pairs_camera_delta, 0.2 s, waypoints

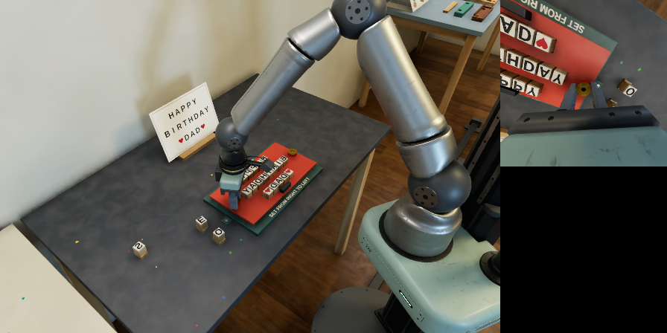R -41 90 1004, 0 74 67, -16 66 -73, 27. Base. Camera 786, 0 -74 -68

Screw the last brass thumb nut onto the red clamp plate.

position x=+0 y=+2 z=+2 grip=-27 | base forward=+0 left=+0 turn_left=+0.0
